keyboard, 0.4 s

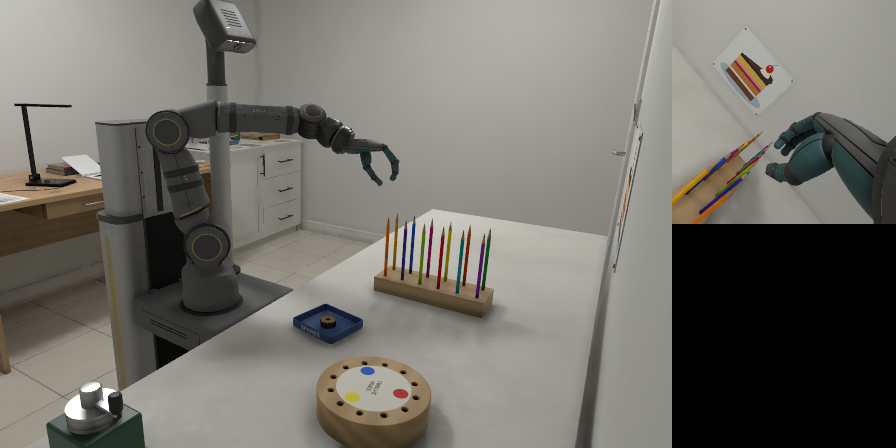R 118 200 1073, 43 89 -15, 84 -46 -29, 20, tips 13 23 105, 20 56 105, 5 56 105. Base. Camera 1252, 1 28 96, 100 -3 0

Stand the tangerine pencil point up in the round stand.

> f4 x1
